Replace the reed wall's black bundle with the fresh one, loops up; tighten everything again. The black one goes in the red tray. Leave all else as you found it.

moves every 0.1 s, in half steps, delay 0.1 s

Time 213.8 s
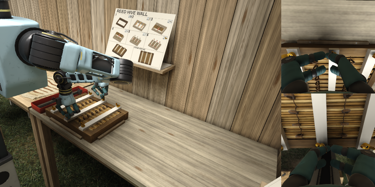C526 R414638456500600500580500441000t502500633i519513606m481512605r481488606e482564429 L450638518500600500581500441000t501498632i519487605m481488605r481513606e379555513

R453500527 L541498467
R470500545t498498500 L520498449t499503501
R497498549 L496498446
R523500544t499495501 L470498452
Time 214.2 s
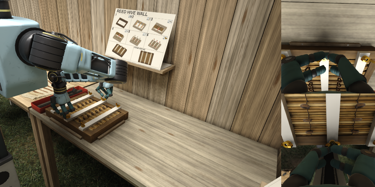C526 R408638462500600500581499441000t501504631i519513606m481512605r481488606e477565434 L455638511500600500581500441000t501498632i519487605m481488605r481513606e383555510

R543498525t499495501 L453500475t499503501
R552500500t499497501 L445500499
R545500474 L453498527
R527500452t499501500 L471498544
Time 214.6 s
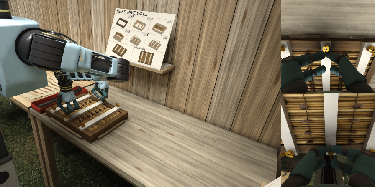C526 R416638464500600500581500441001t501496634i519513606m481512605r481488606e482563431 L448638510501600500581500441000t501503634i519487605m481488605r481513606e376554516

R502500447t499503499 L497498551
R473500449500500500500t499505498 L524500546
R453500466 L543500530t500497499
R443500494 L552500504t500497499
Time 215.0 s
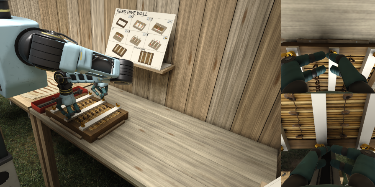C526 R414638456500600501580500441000t501502632i519513606m481512605r481488606e483564429 L450638517500600500581500441000t501499632i519487605m481488605r481513606e378555514

R449500520t499500499 L546500476t500499499
R463500542t499498500 L529500453t500501500
R490500550 L502498444
R517500550t499495502 L477498449t499504501
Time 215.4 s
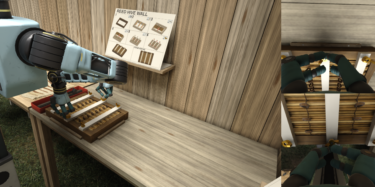C526 R408638461500600500581500441000t501504631i519513606m481512605r481488606e477566434 L456638512500600500581500441000t502496631i519487605m481488605r481513606e384556509

R539498531t499495502 L457498466t499504501
R551498507t499496501 L445498490t499503501
R548500479t499498500e538480469 L450498517
R534500457 L465498541
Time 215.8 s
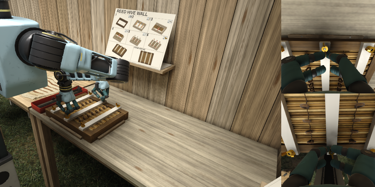C526 R415638464500600500581500441001t501497634i519513606m481512605r481488606e481563431 L448637509501600500581500441000t501503633i519487605m481488605r481513606e377554515

R509500448t499502499 L490500550
R483500446t499504498 L515500551t500496498
R458500459t499504498 L537500532
R444500484t499503498 L551500511t500497499
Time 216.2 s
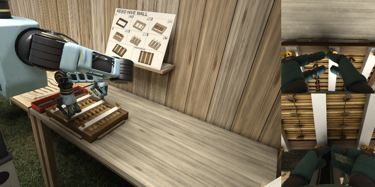C526 R415638456500600501580500441000t501500632i519513606m481512605r481488606e483563428 L449638517500600500581500441000t501499632i519487605m481488605r481513606e378555515

R446500513t499501499 L550500483t499499500
R459500538 L535498459
R483500550 L511498447t499503501
R509500552 L485498445t499503501
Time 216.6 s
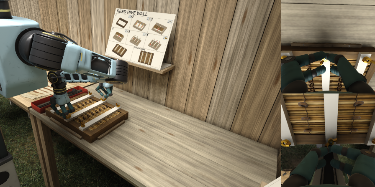C526 R408638460500600500581500441000t501504630i519513606m481512605r481488606e477565434 L456638513500600500581500441000t501495631i519487605m481488605r481513606e384556509

R534500539t499496501 L462498459
R549498515t499496501 L448498482t499504501
R548500493 L451498505
R534500475 L464500521
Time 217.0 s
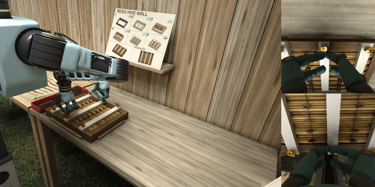C526 R415638465500600500581500441000t501498633i519513606m481512605r481488606e481563432 L449637509501600500581500441000t501502633i519487605m481488605r481513606e378554515

R518502470t499500500 L481502528
R507502471 L492502527
R500504475t499502499 L497502524t500497498
R494504476t499504498 L500502521t500496498
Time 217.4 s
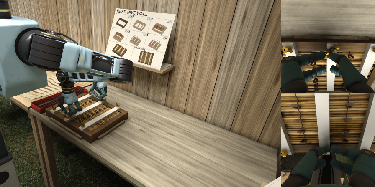C526 R417638461500600501580501441002t502495634i519513606m481512605r481488606e483563428 L447638512500600500581500441001t501504634i519487605m481488605r481513606e376554516

R492504480t498505498 L502502517t500494497
Lt500495498
Rt497506497 L503502514
Rt496507496 Lt500495498
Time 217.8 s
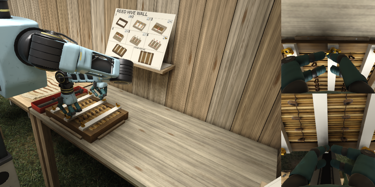C526 R417638460500600502580501440001t504496635i519513606m481512605r481488606e484563428 L447638513500600499580500441000t501503633i519487605m481488605r481513606e376554516

hold
Rt496508496 Lt500494498
Rt496508495 L501502511
R498504496t495508495 L497502504
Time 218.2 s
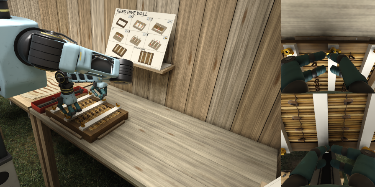C526 R417638460500600502580501440000t504497635i519513606m481512605r481488606e484563428 L447638513500600499580500440000t501503633i519487605m481488605r481513606e376554516

R501500506t495507495 L495498496t500492497
R500488509t495508495 L495486491t500492497
R500470509t495508495 L496470488t500491497
R502450499t497506496 L491448496t500493497
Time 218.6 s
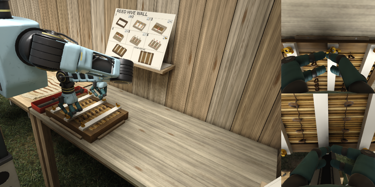C526 R417636461500600500581500441000t501504631i519513606m481512605r481488606e484562429 L447636512500600500581500441000t501497631i519487605m481488605r481513606e375553517

R511440487t499498499 L482438509t500499500
R539452457t501499499 L457450538t500504502
R565470434t500494502 L434470564t500505502
R580488420 L420488576
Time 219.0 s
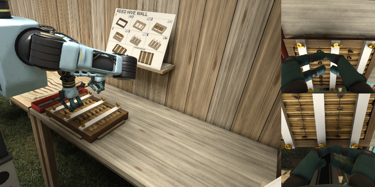C526 R423628456500600501581501441000t501504631i519513606m481512605r481488606e490557423 L441628517500600500581500441000t501498632i519487605m481488605r481513606e368548522

R578496421 L420494576
R563502431 L431500563
R549504447t500499500 L446502548
R530504466 L466504529
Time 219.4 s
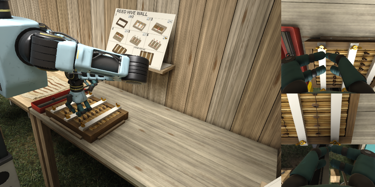C526 R435628445500600501581501441000t501501632i519513606m481512605r481488606e498553405 L429627529500600500581500441000t501499632i519487605m481488605r481513606e356547527

R514502484
hold
hold
L499498498
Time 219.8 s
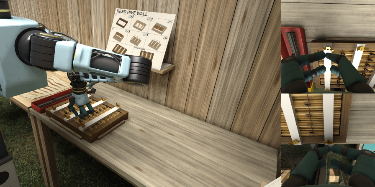C526 R437628443500600500581500441000t501500632i519513606m481512605r481488606e498553403 L427628531500600500581500441000t501499632i519487605m481488605r481513606e355547527

hold
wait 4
R513516511 L486516487e498498501
R525534521 L475534475e489506501
R525550521 L474548475
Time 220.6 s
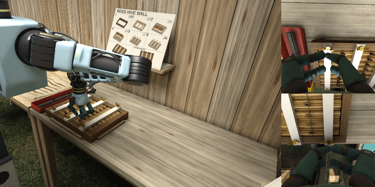C526 R438629444500600500581500441000t501500632i519513606m481512605r481488606e498553403 L426629530500600500581500441000t501499632i519487605m481488605r481513606e354547527

R517552511 L483552484
R511538494 L487538505
R509520479 L488520520
R503506462e507494474 L494504535
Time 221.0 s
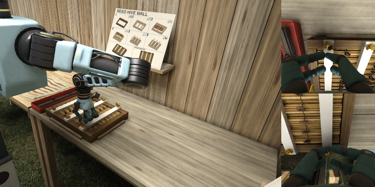C526 R441637445500600500581500441000t501500632i519513606m481512605r481488606e498555401 L423637528500600500581500441000t501499632i519487605m481488605r481513606e353550527

R490500451 L504500543
R471500457 L525500539
R454500472 L543500527
R446500501 L550502501
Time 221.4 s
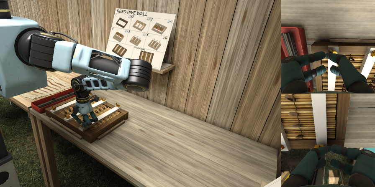C526 R439637438500600501581500441000t502501632i519513606m481512605r481488606e498556399 L425637534500600500581500441000t501498632i519487605m481488605r481513606e356551526

R451500523 L548502475t500502501
R470500543 L525500453t500503501
R493500551t499495502 L502498444
R520500546 L474498450t499504501
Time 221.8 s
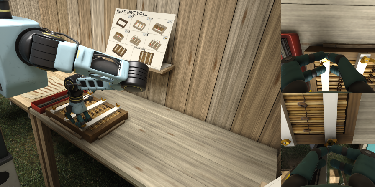C526 R433638442500600500581500441000t501503631i519513606m481512605r481488606e495559408 L432638531500600500581500441000t502498632i519487605m481488605r481513606e361552524

R541500530t500496501 L454498468
R551500503 L445500495
R550500478 L449500520
R530500457 L469500539
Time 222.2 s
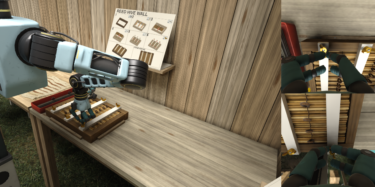C526 R439638447500600500581500441001t501496633i519513606m481512605r481488606e497556403 L425638527500600500581500441000t501503633i519487605m481488605r481513606e354550526

R506500447t500501500 L490498550t500497499
R478500450t500505499 L518498547
R457500461t498502499 L541500539t500496499
R445500490t498503498e487520543 L551502511t500497499
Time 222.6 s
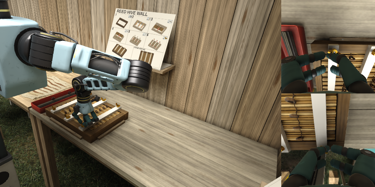C526 R440638439500600501581500441000t502499633i519513606m481512605r481488606e498557398 L424637534500600500581500441000t501501633i519487605m481488605r481513606e356551526

R445500515t498501499 L551502485
R460500537 L532498458
R482500548t499497501 L510498445
R512500548 L481496447t499503501
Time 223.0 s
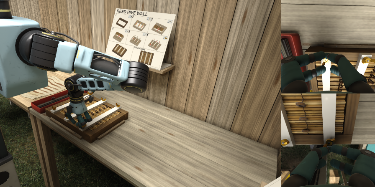C526 R433638441500600500581500441000t501504631i519513606m481512605r481488606e496559407 L432638532500600500581500441000t502497631i519487605m481488605r481513606e361552524

R536500538t499496501 L462498461t499504501
R549498512t499497501 L448500487
R550498487t499498500 L447500512e460486514
R534498462 L462500536e475490509
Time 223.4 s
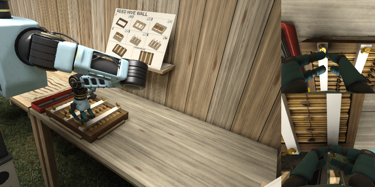C526 R438638447500600500581500441000t501498633i519513606m481512605r481488606e497557404 L426638526500600500581500441000t501502633i519487605m481488605r481513606e355550526

R513500448 L483498550
R486500448t499504498 L510498549t499497499
R463502456t499504498 L533498541t499496499
R448500482t499504498 L550500517
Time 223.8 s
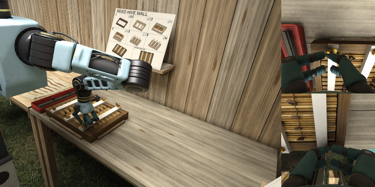C526 R440638439500600501581500441000t501499633i519513606m481512605r481488606e498556398 L423637533500600500581500441000t501502633i519487605m481488605r481513606e355550526

R446500508 L554500494t500498499
R457500534t499499500 L539502466
R476500549 L519500450t500501500
R504500550 L489498445
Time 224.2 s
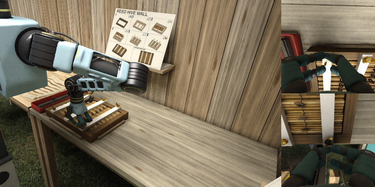C526 R433638441500600500581500441000t501505630i519513606m481512605r481488606e496560406 L431638532500600500581500441000t501495631i519487605m481488605r481513606e362551524

R527498542t499495502 L467498454t499504501
R546498519t499495502 L450498479t499505501
R554498494e516472462 L446498504t499504501
R542500469 L457498529
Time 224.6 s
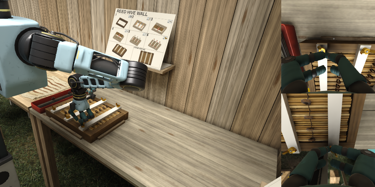C526 R437638447500600500581500441000t501498633i519513606m481512605r481488606e497557404 L426638526500600500581500441000t501501633i519487605m481488605r481513606e356550526

R522500452t499501499 L474500545
R494500446 L502500551
R468500451t499503499 L526500545t499496499
R450500474t499504498 L547498525t499496499
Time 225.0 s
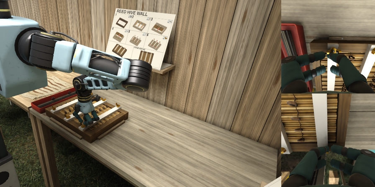C526 R441638440500600501581500441000t501497633i519513606m481512605r481488606e498556397 L423638533500600500581500441000t501503633i519487605m481488605r481513606e355550526

R444500500t499503499 L555500501t500497499
R453500527 L544500472
R470500545 L527500452t500501500
R497500551t500499500 L498498445
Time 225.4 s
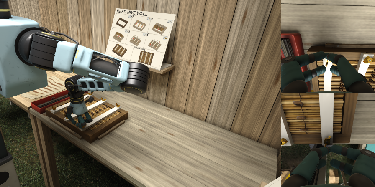C526 R433638440500600500581500441000t501505631i519513606m481512605r481488606e496560405 L431638533500600500581500441000t501496631i519487605m481488605r481513606e362552524

R522500547t500498500 L473498449
R543500527t500497500 L453498471t499504501
R552498504t500496501 L444500493t499504501
R544500484t500497501 L456500514
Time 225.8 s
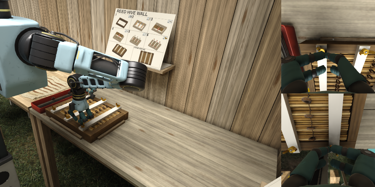C526 R437638447500600500581500441000t501500632i519513606m481512605r481488606e496558405 L427638526500600500581500441000t501500633i519487605m481488605r481513606e356550526

R525500471 L473502526t499500499
R511502469 L487502527
R503502471 L495502525t499497498
R499504476t499503498 L500500522
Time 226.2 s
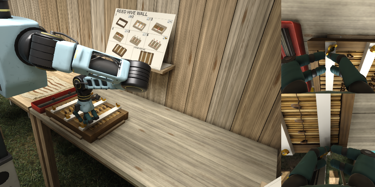C526 R441638444500600501581501441002t502495634i519513606m481512605r481488606e498556399 L423638529500600500581500441000t501504633i519487605m481488605r481513606e353550527

R495504478 L501500520
R493504483 L502500517
R493504486t497508496 Lt500495498
Rt497509496
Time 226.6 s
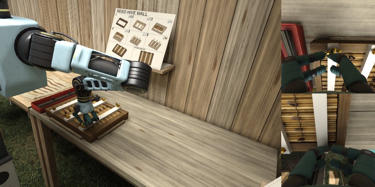C526 R442638442500600502580501441003t504494635i519513606m481512605r481488606e498556398 L422638531500600499581500441002t501505634i519487605m481488605r481513606e353550527

Rt497510496 L503502510
Rt496510495 Lt500494498
Rt496508496 Lt500493498
R498504492t496510495 L501502506
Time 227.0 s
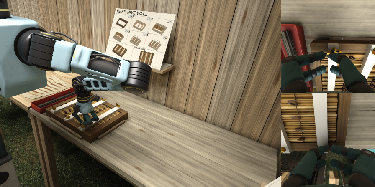C526 R441638442500600502580501441001t504495635i519513606m481512605r481488606e498557398 L423638531500600499580500441002t501505634i519487605m481488605r481513606e354550526

R501504502t496510494 L498500496t500491497
R502498508t495512494 L495494491t500490496
R501482511t495512493e501486515 L496480488t500489496
R500460513t496509494 L493460483t500491496
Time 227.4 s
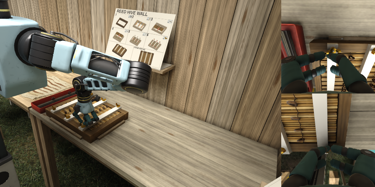C526 R442638443500600501580500441000t501503632i519513606m481512605r481488606e498556399 L423638530500600500581500441000t501500632i519487605m481488605r481513606e353550527

R506440520t499499499 L488440477t500496498
R521442541t500494502 L471440454t500504501e472464510
R549460576t500493503 L447458421t500506503e458468511
R572480607 L426480390t500506502
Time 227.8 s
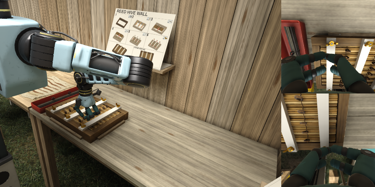C526 R444629448500600500581500441000t502504631i519513606m481512605r481488606e499551400 L420629525501600500581500441000t501495630i519487605m481488605r481513606e347544529

R584492625 L413494374t500503501
R587496631t500499501 L410498367
R588498632 L406500364
R586498629 L410500367
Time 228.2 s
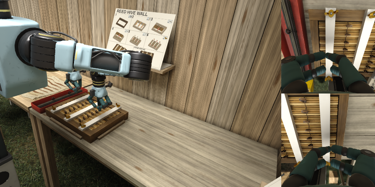C526 R458628469500600499581500441000t501501632i519513606m481512605r481488606e497549409 L406627505501600501581500441000t501499632i519487605m481488605r481513606e339543529

R581498620 L415502373e488510499
R571498605 L426502390e501514497
R559502586 L439502410
R541504560 L456502433
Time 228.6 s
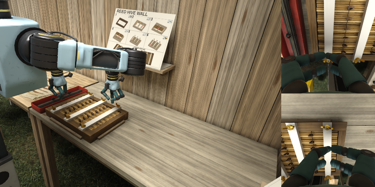C526 R471627489499600499581500441000t501501633i519513606m481512605r481488606e493550420 L393627485501600501581500441000t501499632i519487605m481488605r481513606e337546529

R522502534 L475502461
L488502481
R503500501
hold
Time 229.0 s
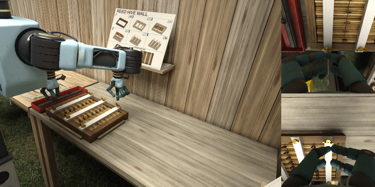C526 R475628495500600500581500441000t501501633i519513606m481512605r481488606e491551423 L389628478500600500581500441000t501499632i519487605m481488605r481513606e338547529

hold
hold
hold
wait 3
R511516512 L485516485
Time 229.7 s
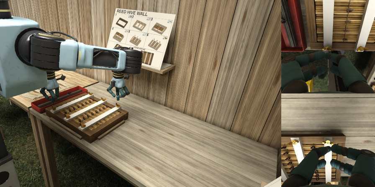C526 R475628495500600500581500441000t501501633i519513606m481512605r481488606e491551423 L389628478500600500581500441000t501499632i519487605m481488605r481513606e338547529

R523534522 L475534475502502499500
R521548523 L475550475
R513552511 L484552486
R510538493 L488538504
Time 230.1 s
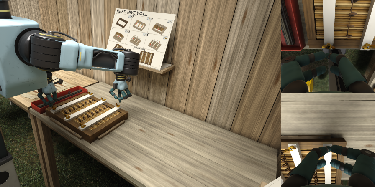C526 R478635499500600500581500441000t501501633i519513606m481512605r481488606e488554427 L385635475500600500580500441000t501499632i519487605m481488605r481513606e338552528

R510520477 L489518517
R504504460 L493504533
R490500451 L504500543
R471500457e517490476 L523500540
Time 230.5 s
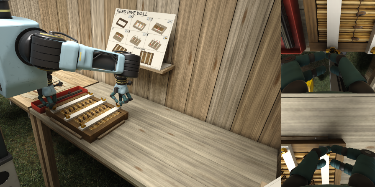C526 R479637494500600501581500441000t502501633i519513606m481512605r481488606e491555422 L384637479500600500580500440000t501501632i519487605m481488605r481513606e334551528

R456500471t499499500 L544500529t500499500
R448500500 L552502504
R452502525t499498500 L550502478t500501501
R471502544 L528500454t500502501e558514494
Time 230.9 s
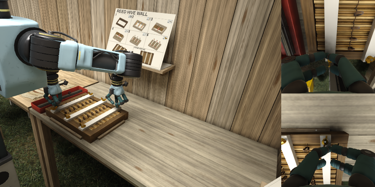C526 R472637492500600500581500441000t501503631i519513606m481512605r481488606e491554423 L392638482500600500580500441000t501497631i519487605m481488605r481513606e340551528

R493500551 L504498444500500500500t500503501
R521498545t500496501 L477498451t499504501
R543498530t500496501 L455500467t499504501
R551498503 L446500492
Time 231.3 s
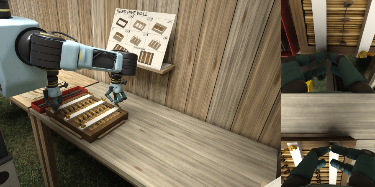C526 R474638499500600500581500441000t501499633i519513606m481512605r481488606e486555429 L390638474500600501580500441000t502501633i519487605m481488605r481513606e344553527

R549498477 L448500516t499501500
R528500454 L466500538
R507500444 L489500549t499497499
R480500449 L518500547
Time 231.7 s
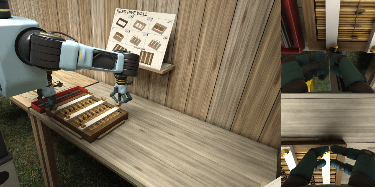C526 R480637495500600501581500441001t502496634i519513606m481512605r481488606e490554423 L384638478500600500580500440001t501504634i519487605m481488605r481513606e335551528

R455500462 L542500537t500495498
R445500490t498502499 L552500513
R445500515t498502499 L553500488t500499499
R461502538t498500499 L537500463e561512495
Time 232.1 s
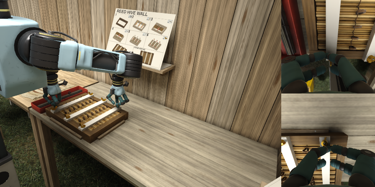C526 R473638491500600500580500441000t502504631i519513606m481512605r481488606e491554422 L391638482499600500580500441000t501496631i519487605m481488605r481513606e340551528

R482500548t498496501 L512500446t499503501
R512500548 L484500448
R535498536t498495501 L461500460t499504502
R549498511t498497501 L450500486t499504501
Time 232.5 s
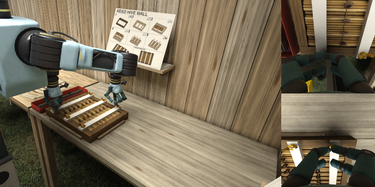C526 R473638499500600500581500441000t501500632i519513606m481512605r481488606e486555429 L391638475500600501580500440000t501499632i519487605m481488605r481513606e345553527

R551498485 L447500510
R538498460t499500499 L460498532
R515498447t499502498 L479498547t500498499
R487500446t499504498 L510498549
